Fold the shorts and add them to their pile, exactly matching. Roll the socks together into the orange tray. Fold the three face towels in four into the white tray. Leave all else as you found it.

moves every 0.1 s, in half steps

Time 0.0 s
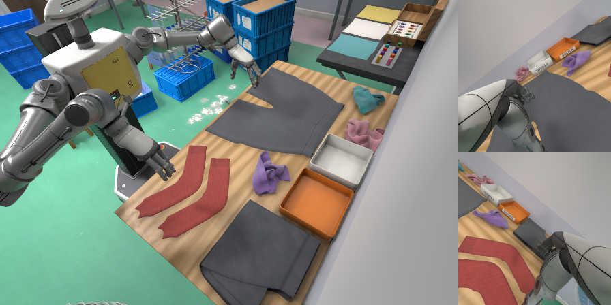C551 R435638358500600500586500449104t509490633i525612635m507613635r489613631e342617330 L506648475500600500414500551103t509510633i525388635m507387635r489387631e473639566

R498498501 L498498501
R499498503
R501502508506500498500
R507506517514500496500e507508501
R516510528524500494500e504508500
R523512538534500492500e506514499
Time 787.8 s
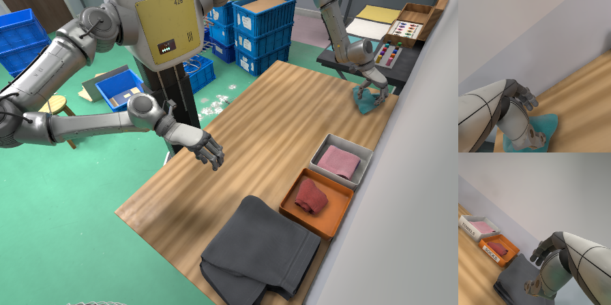C551 R480632355535592483583461461039t514523634i525579635m507578635r489580632e355586354 L650679470501600499416501554054t513484634i525414635m507414635r488413631e577574532

L501500497499502498500
L498496501
hold
hold
hold
L496506502
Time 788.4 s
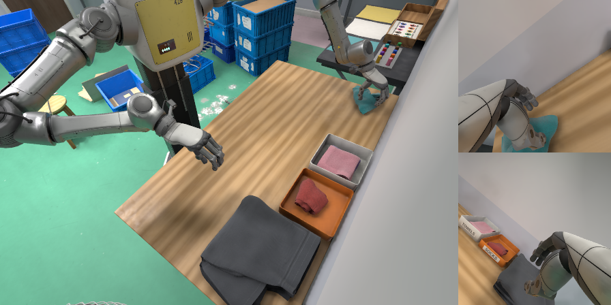C551 R480632355535592483583461461039t514523634i525579635m507578635r489580632e355586354 L651679470501600498417502555054t513485634i525414635m507414635r488413631e577575531

L496516502
L496524500
L497528499
L497530497
L497530499
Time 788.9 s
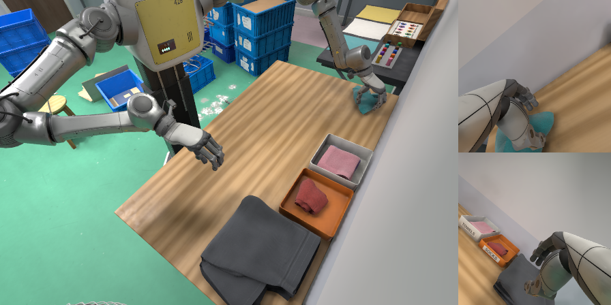C551 R480632355535592483583461461039t514523634i525579635m507578635r489580632e355586354 L651685470501600498417502555054t513485634i525414635m507414635r488413631e576581530

L496524500
L496518500
L496510502
hold
hold
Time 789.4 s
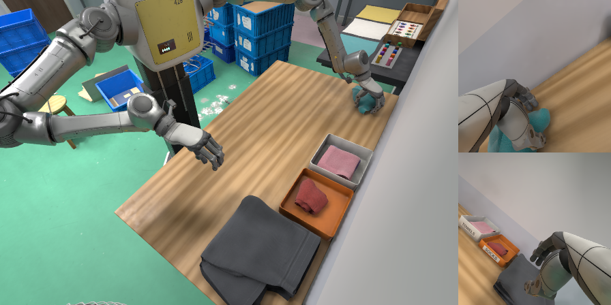C551 R480632355535592483583461461039t514523634i525579635m507578635r489580632e355586354 L650690470501600498417502555054t513485634i525414635m507414635r488413631e576586530

Lt500498500i500502500m500502500r500501500
Lt500495500r500505500
Lt501488499i499506500m500503500r500506500
Lt501482497i499509499m500505499r500506500
Lt501485497i499510499m500506499r500505500
Lt500492498m500506499r500505500
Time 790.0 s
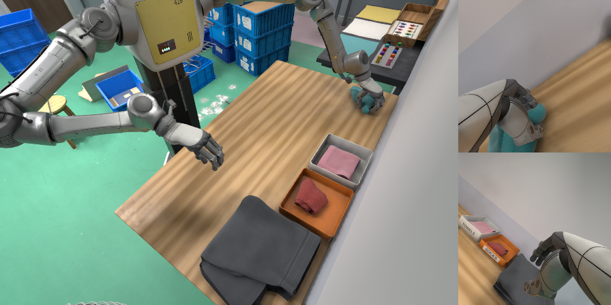C551 R480632355535592483583461461039t514523634i525579635m507578635r489580632e355586354 L650690470501600498417502555028t516467632i524425634m507421635r488421631e576586530

Lt499499500m500504500r500505500
Lt499502501m500503500r500505500
Lt499501501i500501500m500502500r500504500
Lm500502500r500503500
Lt499497500i500502500m500502500r500503500
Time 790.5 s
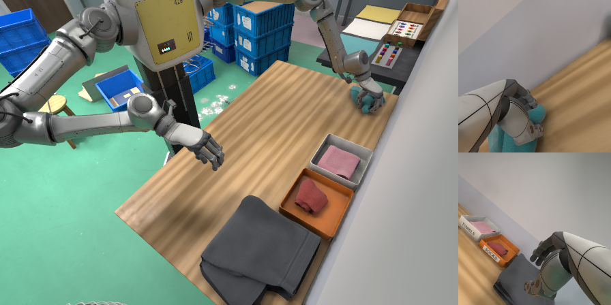C551 R480632355535592483583461461039t514523634i525579635m507578635r489580632e355586354 L650690470501600498417502555025t516468633i524427634m507425635r488428631e576586530

Lt500491498i500506499m500504499
Lt500489497i500507499m500504499r500502500
Lt500490497i500506499m500504499r500502500
Lt500493498i500505499m500504500r500503500
Lt499494499r500503500
Lt499494499m500504500r500503500
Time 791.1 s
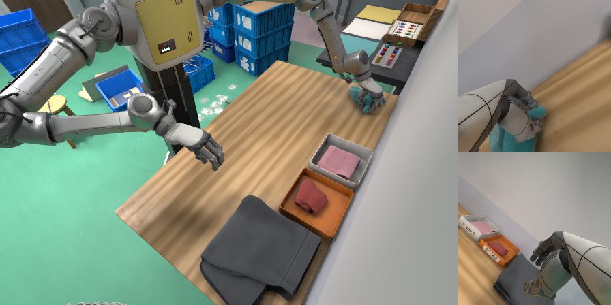C551 R480632355535592483583461461039t514523634i525579635m507578635r489580632e355586354 L650690470501600498417502555011t517459631i524434634m507430634r488431631e576586530

Lt500493498i500504499r500503500
Lt500493498i500505499m499504499r500503500
Lt500492498r500503500
Lt500492498i499505499m500504499
Lt500492497r500502500
Lt500492497i499505499m500504499r500503500
Lt500492497
Lt500492497m500504499
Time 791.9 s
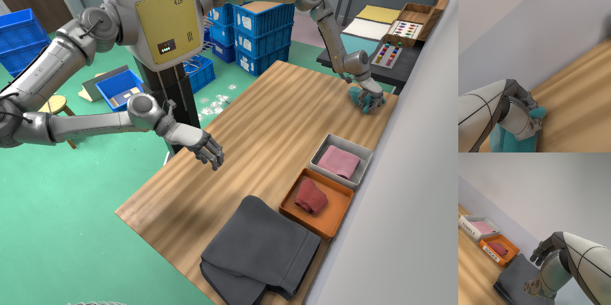C551 R480632355535592483583461461039t514523634i525579635m507578635r489580632e355586354 L650690470501600498417502555007t517458632i524436634m506433634r488436632e576586530

Lt500492497i500506498
Lt500492497
Lt500491497m500504499
Lt500491498
Lt500491498
Lt500491497r500502499
Lt500490497i499506499m500505499
L496496502t500490497
L496490502t500490496i499507498r500502500
L494482501t500489496i499508498m500506498r500503500
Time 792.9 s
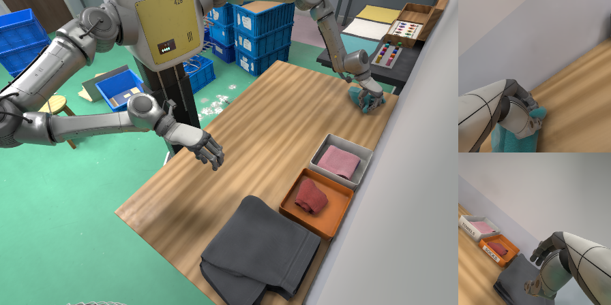C551 R480632355535592483583461461039t514523634i525579635m507578635r489580632e355586354 L650689470501600498417502555006t517458633i524437634m507434635r488437632e576585530

L492474501t501489496
L489468500t501489496
L489464500501500502500t501488496
L488460498t501488496m499506498r500502500
L487458499501500502500t501488496
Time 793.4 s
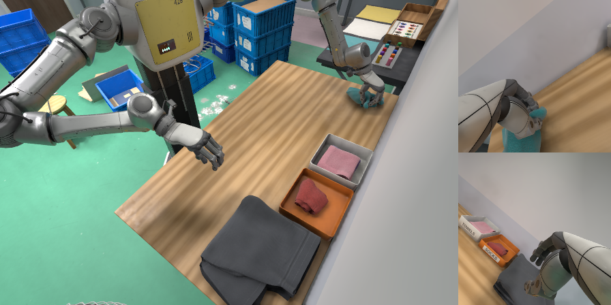C551 R480632355535592483583461461039t514523634i525579635m507578635r489580632e355586354 L648682469501600498416502555006t517458633i524437635m507435635r488439632e576577532

L485456500t501488496
Re502502499 L484454498501500502500t501487496e502448490
L484454498t501487496i499508498
L481452497t501487495i499508497r500502499
R498500501502500499500t500499500 L476450495t501487495m500507497
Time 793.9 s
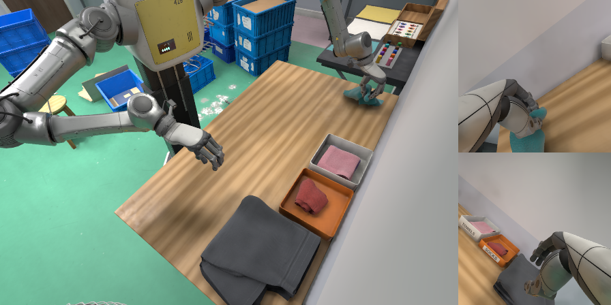C551 R480632355535592483583461461039t514523634i525579635m507578635r489580632e355586354 L645671469500600499416501555005t517458633i524438635m506435636r488440632e576565534

R498498501504500500500 L473446492t501486495
R498498501504500500500 L469442489t501486495i499508497
R498498501506500499500 L466438486t501487495e492456512
R501498502508500499500m500501500 L461436484t501487495e490464522
R501496502508500499500 L455434482t501486495e490472526
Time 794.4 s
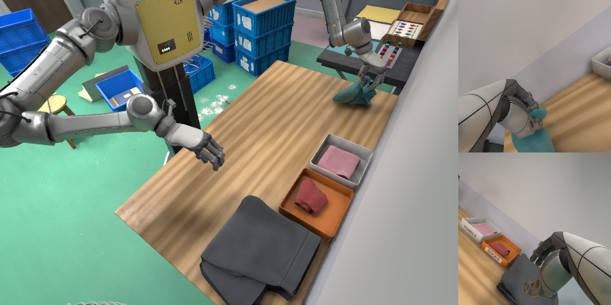C551 R481632355535593488583463458040t514522634i525579635m507579635r489580632e355585354 L636654465500600499416501555005t517458633i525438635m506435636r488440632e574553539

R501496502508500499500 L455432480t501486495e490472522
R503498501511502500500 L454432479t501486495e490468513
R503498501511502500500i500501500 L453432477t501487495e489462509
R503498501513500499500 L450434476t501487495
R501498502513500499500 L450434476t501486495
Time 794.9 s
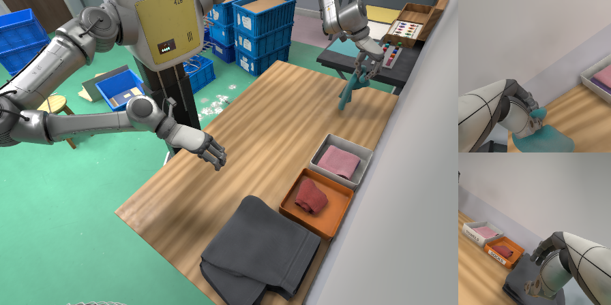C551 R482631355536593496583467455041t514522634i525579635m507579635r489580632e355584353 L626639460500600499416501555005t517458633i525438635m506435636r488440632e570545545

R501496502512500497500 L450438476t501486495
R503496503512502497500t500499500r500501500 L452440475t501486495
R503498503512502497500 L450444476t501487495
R503498503512500497500m500501500 L449444472t501487495
R503498503516500497500 L447444468t501486495
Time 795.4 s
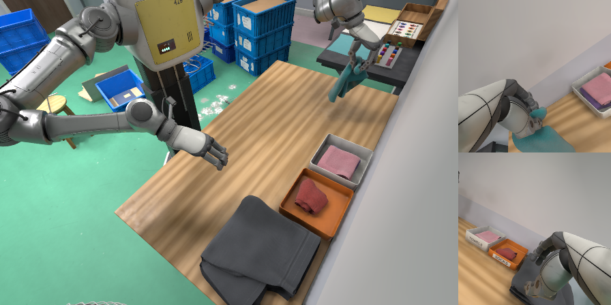C551 R483631356537593506582470451042t514522634i525580635m507580635r489580632e355583353 L613624453500600499416501555005t517458633i525438635m506435636r488440632e568539547

R503496503518502497500t500499500i500501500 L444442467t501486495
R504496505518504497500 L442444466502502499500t501486495e497472482
R504498505519504494500 L440444463t501487495e497468477
R506498504521502493500 L439444461501504502500t501487495
R506500504522502495500m500501500r500501500 L438446462t501486495
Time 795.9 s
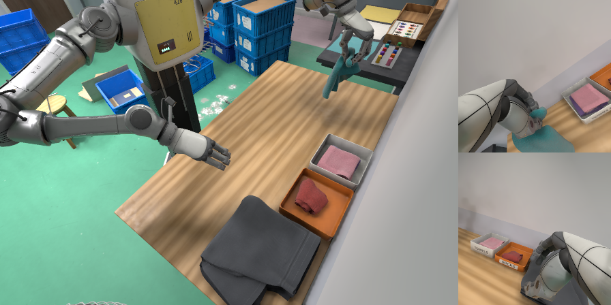C551 R485631358542588523579477444043t514521634i525581635m507580635r489580632e355583353 L597608442500600499417500556005t517458633i525438635m506435636r488440632e567532544

R507498506521502493500 L439450461t501486495
R506498508521504493500t500499500i500501500 L439454461500502500500t501487495
R506498508521504493500 L441456460t501487495
R505498507521504493500r500501500 L444458461500502500500t501487495e497470458
R505498507519504494500 L446464465t501487495e495470454
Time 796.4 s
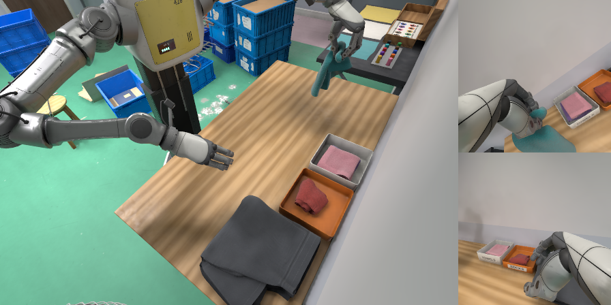C551 R487630360547580538577484438045t514520634i525581635m507581635r489582632e355585353 L582597432500600499418500558005t517458633i525438635m506435636r488440632e566526536

R505498507518502492500t500499500m500501500 L448468466t501486495e495474454
R507498506517502493500 L452474464t501487495e495478454
R507498506517504493500i500501500 L454478463t501487495e496478451
R508498508517506493500 L454478463t501487495e496480450
R507498510518504490500r500501500 L452480464t501486495e493480449
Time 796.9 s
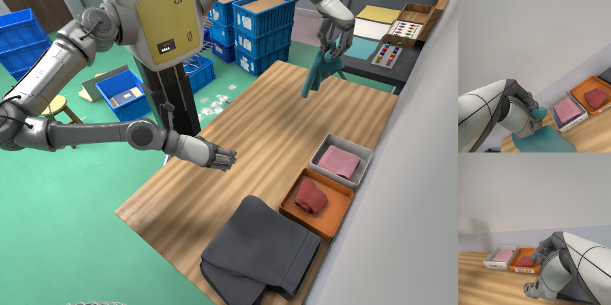C551 R490630361553570548574490433047t513520634i525582635m507582635r489582632e355589354 L570591422500600499418500557005t517458633i525438635m506435636r488440632e565520525

R507498510518504490500 L451482462t501486495e490480448
R507498510518504492500t500499500m500501500 L453480462t501487495
R506496508517506493500 L456482464t501487495
R506498508517506493500i500501500 L457484466t501487495
R507498510517504493500 L460484467t501486495
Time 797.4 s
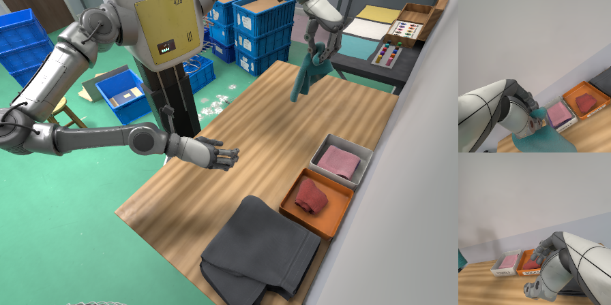C551 R492629364560557556570496429048t513519634i525583635m507583635r489583632e355596356 L559587412500600499418500558005t517458633i525438635m506435636r488440632e562515513

R507498510514504492500t500499500r500501500 L463486470t501486495
R506498508512504493500 L467488473t501487495
R505498507513504494500 L470488476t501487495e486486462
R505498507509502496500 L477490482t501487495e487486469
R505498507507502497500 L481492486t501486495
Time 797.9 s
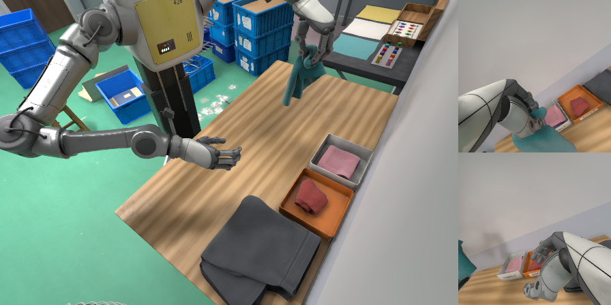C551 R493629365564548560568500427049t513518634i525583635m507583635r489584632e355601358 L551585405500600500418500557005t517458633i525438635m506435636r488440632e559511504

R502498506 Lt501486495
L496498502t501487495
Lt501487495
Lt501487495
Lt501486495
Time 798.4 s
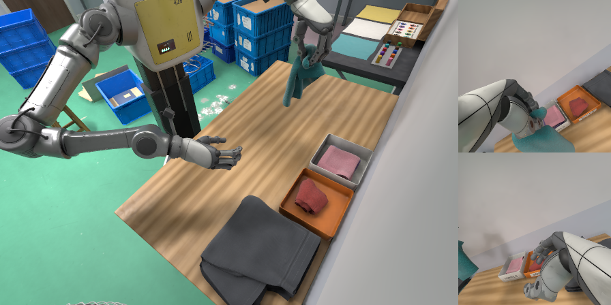C551 R494629365565547560568500426049t513518634i525583635m507583635r489584632e355602358 L550584404500600499418500558005t517458633i525438635m506435636r488440632e558511502

L499498503t501486495
Lt501487495
Lt501487495
Lt501487495
Lt501486495
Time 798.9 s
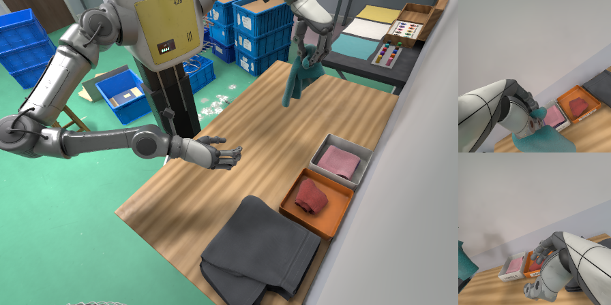C551 R494629365565547560568500426049t513518634i525583635m507583635r489584632e355602358 L550584404500600499418500558005t517458633i525438635m506435636r488440632e558511502

Lt501486495
Lt501487495
Lt501487495
Lt501487495
Lt501486495
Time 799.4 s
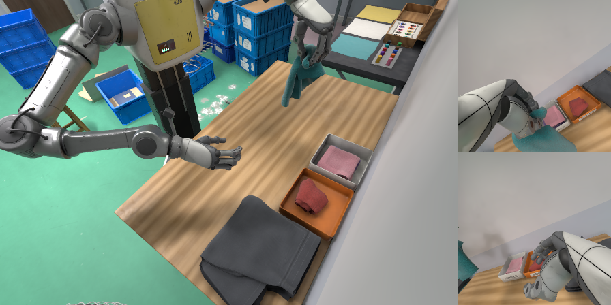C551 R494629365565547560568500426049t513518634i525583635m507583635r489584632e355602358 L550584404500600499418500558005t517458633i525438635m506435636r488440632e558511502

Lt501486495
Lt501487495
Lt501487495
Lt501487495
Lt501486495
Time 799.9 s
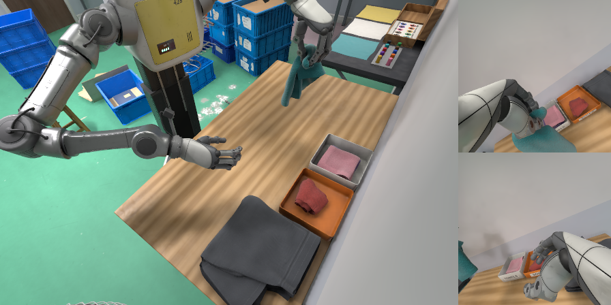C551 R494629365565547560568500426049t513518634i525583635m507583635r489584632e355602358 L550584404500600499418500558005t517458633i525438635m506435636r488440632e558511502

Lt501486495
Lt501487495
Lt501487495
Lt501487495
Lt501486495
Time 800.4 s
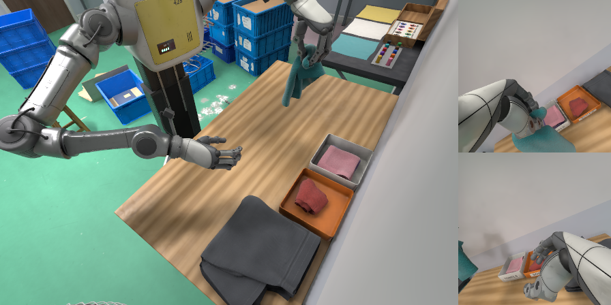C551 R494629365565547560568500426049t513518634i525583635m507583635r489584632e355602358 L550584404500600499418500558005t517458633i525438635m506435636r488440632e558511502

Lt501486495
Lt501487495
Lt501487495
R500498504 Lt501487495
R501498508501502497500 L502498504500496500500t501486495
R505500511 L502500506500490500500t501486495
R506500515501504497500 L503500507501484502500t501486495
R507500517501506497500 L505500507501482502500t501486495
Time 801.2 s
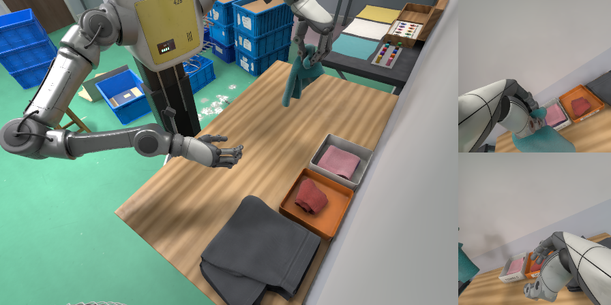C551 R495629367566546559567500425049t513518634i525583635m507583635r489584632e356606360 L551585405499600500415499552005t517458633i525438635m506435636r488440632e558510501

R508502518502506495500 L506498508501478502500t501486495
R509502520502506495500t500501500r500499500 L506500508501476502500t501486495
R510502524502506495500i500499500 L506500508501476502500t501486495
R510502524502508495500m500499500 L507500510501474502500t501486495
R511502526504508494500 L508500509501472502500t501486495
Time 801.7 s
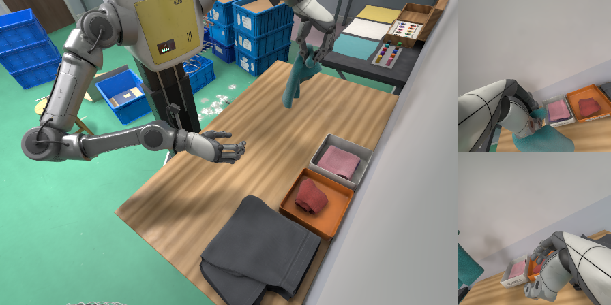C551 R497630371572542556562499422048t513519634i525583635m507583635r489583632e357619365 L552585406497600500406497533005t517458633i525438635m506435636r488440632e556509498

R511502526504510494500 L509500511501470502500t501486495
R512504528504510494500e519556533 L509500511502468504500t501486495e488492477
R512502528503510492500t500501500i500499500 L507500512502466504500t501486495e485490476
R513502529503510492500 L509500511502466504500t501486496
R513504529503510492500m500499500r500499500 L507500510502466504500t501486496
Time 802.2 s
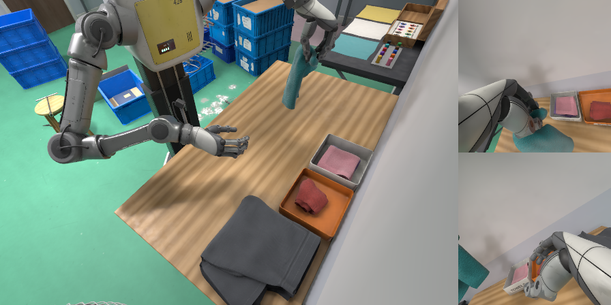C551 R501630378579535550554498416046t513520634i525582635m507582635r489583632e361634375 L555586408493600499400493502005t517458634i525439634m506435636r488440632e554507494

R515502530503510492500 L509500511502464504500t501486495
R515502530503510492500 L510502513503464503500t501486495r501502500
R516504532503510492500 L510502513503464503500t501486495i499508498
R516504532503510492500t500501500 L509502511502462504500t501486495
R514504533504510494500 L509500511501462502500t501486495
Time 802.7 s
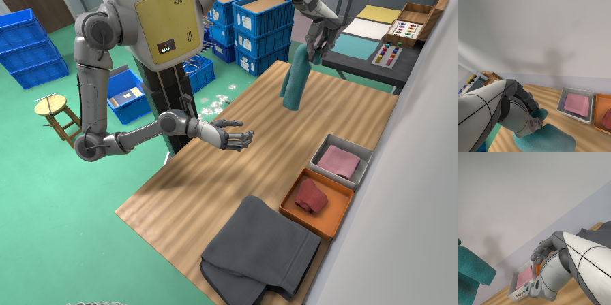C551 R505631385586528543546497411045t514520634i525581635m507581635r489582632e368649390 L557586411490599498405490469005t517459634i525439635m506435636r489440632e552507489

R513502531504510494500i500499500m500499500r500499500 L509500511501464502500t501485494m500508497r500503499
R513502531505510491500 L509500511502464504500t501485494e491500480
R515504530505510491500t500501500 L510502513502464504500t501485494
R515504530503510492500 L509500511502464504500t501485494
R513504529503510492500e528530560 L507500512502466504500t501485494
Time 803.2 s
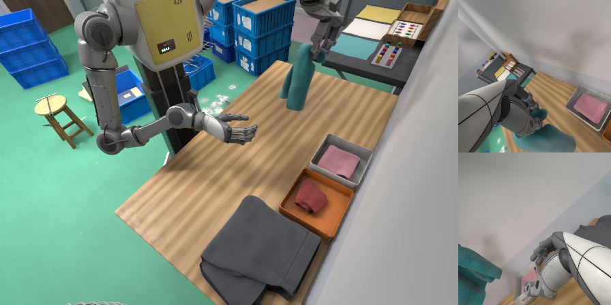C551 R509632392591521536537498407043t514521634i525581635m507580635r489581632e375660407 L560587413488599496421488440004t517459634i525440635m506436636r489441632e551507486

R512504528504510494500e525526559 L507500512502466504500t501485494
R512504528504508494500i500499500r500499500 L507502510503468503500t501485494
R512502528503508492500 L507500510503468503500t501485494
R511502526501508493500t500501500m500499500 L507500510502470504500t501485494
R510502524502508495500 L507500510501472502500t501485495e490496487
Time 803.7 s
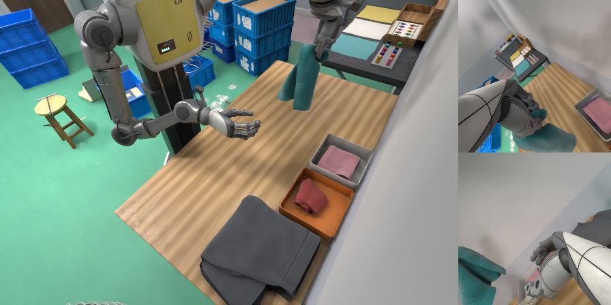C551 R513633399594515529530498405042t514522634i525580635m507580635r489580632e381666424 L562587415486599494441487420004t517458633i525440635m506436636r489442632e550509483

R510502524502508495500 L506500508501474502500t501485495e481488482
R509502520504508494500 L503498507501476502500t501485495e484490483
R508502518502506495500i500499500r500499500 L503498507501478502500t501485494
R507502517503506497500 L503500507501480502500t501485494
R506502515503504497500t500501500m500499500 L505500507501482502500t501485494
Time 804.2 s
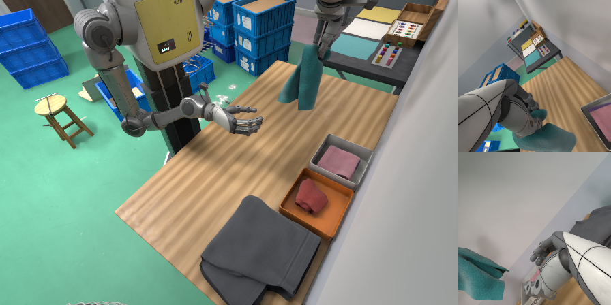C551 R516634403597510524524500403041t514522634i525579635m507579635r489580632e386668438 L564588417486599492459486410004t517458633i525440635m506436636r489441632e548507481

R506500513503504497500 L502500506501484502500t501485494
R503500512501504497500 L502498504501486502500t501485495
Lt501485495
Lt501485494
Lt501485494
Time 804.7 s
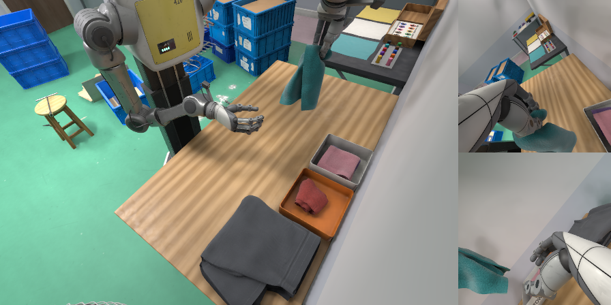C551 R517634405597509522522500402040t514523634i525579635m507578635r489580632e388668445 L565588417486599491466486407004t517458633i525440635m506436636r489441632e548507480

Lt501485494i498507497
R498498501 Lt501485494
Lt501485494
Lt501485494
R496498500 Lt501485495
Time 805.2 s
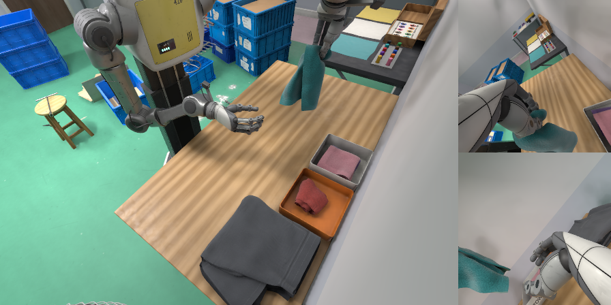C551 R517634405597509522522500402040t514523634i525579635m507578635r489580632e388668445 L565588417486599491465486407004t517458633i524440635m506436636r489442632e548507480

Lt501485495
Lt501485495
Lt501485494
Lt501485494
Lt501485494
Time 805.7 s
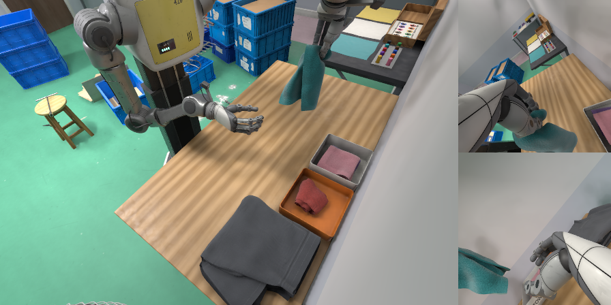C551 R516634404597509522522500402040t514523634i525579635m507578635r489580632e388668444 L565588417486599491465486407004t517458633i524440635m506436636r489442632e548507480

Lt501485494
Lt501485495
Lt501485495
Lt501485495
Lt501485494
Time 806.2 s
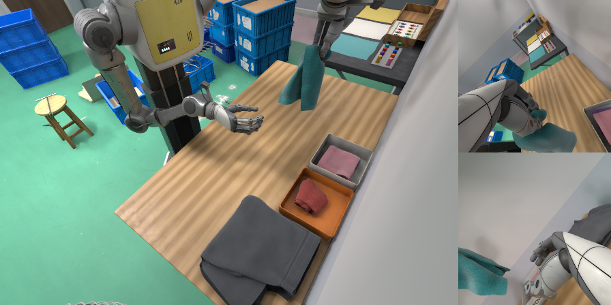C551 R516634404597509522522500402040t514523634i525579635m507578635r489580632e388668444 L565588417486599491465486407004t517458634i524440635m506436636r489441632e548507480

Lt501485494
Lt501485494
Lt501485494
Lt501485495
Lt501485495
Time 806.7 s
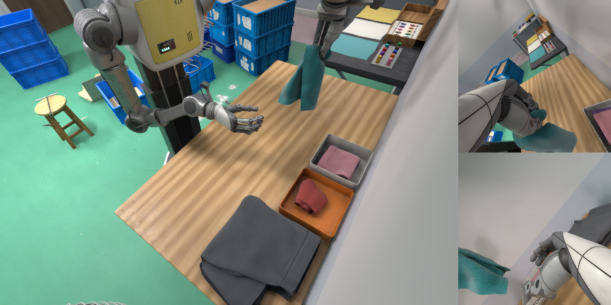C551 R516634404597509522522500402040t514523634i525579635m507578635r489580632e388668444 L565588417486599491465486407004t517458634i524440635m506436636r489442632e548507480

Lt501485495
Lt501485494
Lt501485494
Lt501485494
Lt501485494
Lt501485494
R501498502t500501500i500499500r500499500 Lt501485495
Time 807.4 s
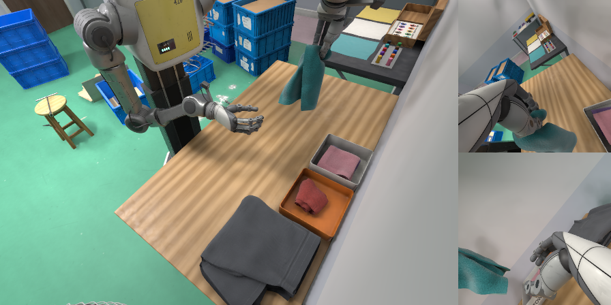C551 R516634404597509522522500402040t514523634i525579635m507578635r489579632e388668444 L565588417486599491465486407004t517458633i524440634m506436636r489442632e548507480

R506496499499496498500t500504500i500498500m500499500 Lt501485495
R515492495497490497500t500501500i500499500r500498500 Lt501485495
R524490490494486496500t500503500i500498500m500499500 Lt501485494
R530488489494484496500t500501500i500499500m500499500e514494422 Lt501485494
R535488489494482496500t500501500e517490414 Lt501485494
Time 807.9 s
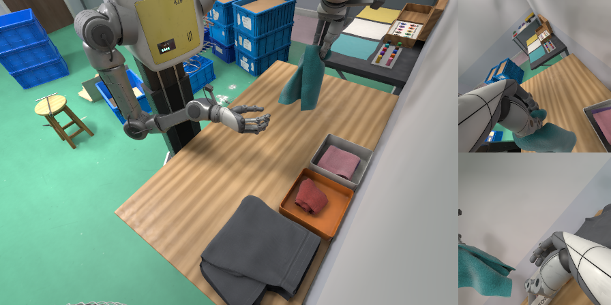C551 R523632403595507532532496405035t514526634i525576635m507577635r489577632e390668433 L565588417486599491465486407004t517458633i524440634m506436636r489442632e548507480

R539488490493480494500i500499500m500498500r500499500e520486411 Lt501485494
R540486487491478495500m500499500e523480407 Lt501485495
R542484486491478495500t500501500i500499500m500499500r500498500e527474406 Lt501485495
R544484485491478495500t500504500i500498500m500499500 Lt501485495
R544484485491478495500t500501500i500499500m500498500 Lt501485494
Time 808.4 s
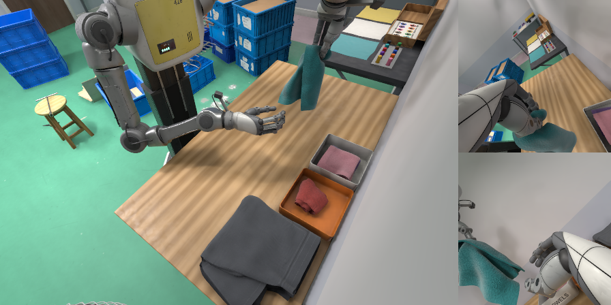C551 R534629400587506549549487414031t515528634i525574635m507575635r489575632e396663411 L565588417486599491465486407004t517458634i524440635m506436636r489441632e548507480

R543484488491478495500t500504500i500498500 Lt501485494
R539486490493480494500t500499500r500499500 Lt501485494
R535488489494482496500t500499500 Lt501485494
R531488491494484496500t500499500m500499500r500498500 Lt501485494
R525488493495488498500t500501500 Lt501485495
